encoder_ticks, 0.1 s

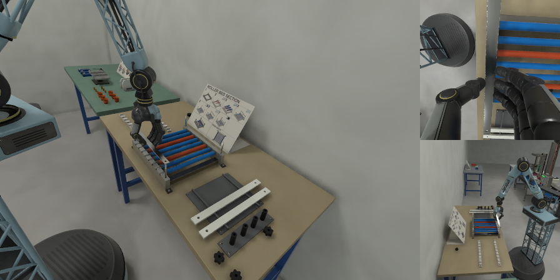R joints 13 30 -21 134 30 20 -39, 445 -242 1006, 0 0 -100, 93 -37 0, 16, tips 0 -21 175, 30 18 178, 0 18 178, -30 18 178. Torso joints 650. Base. Camera -107 -816 1519, 76 37 -53, 49 -87 10
2201,2389,1808,3573,2395,2280,1600,16,0,-21,175,30,18,178,0,18,178,-30,18,178,650,0,0,2048

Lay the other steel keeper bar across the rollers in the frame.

2217,2401,1826,3574,2406,2264,1588,1,0,-7,169,30,11,175,0,11,175,-30,11,175,650,0,0,2048
